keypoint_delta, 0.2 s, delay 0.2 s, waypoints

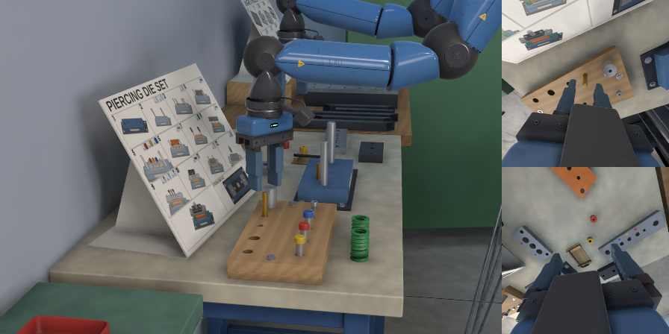R 97 356 1866, 0 100 0, 58 0 82, 94. L 23 413 1315, 0 100 0, 77 0 64, 36. Base. Camera 513, 0 28 96, 100 1 0

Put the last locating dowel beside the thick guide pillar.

R500500500 L499522499501501500501501500 B500500500
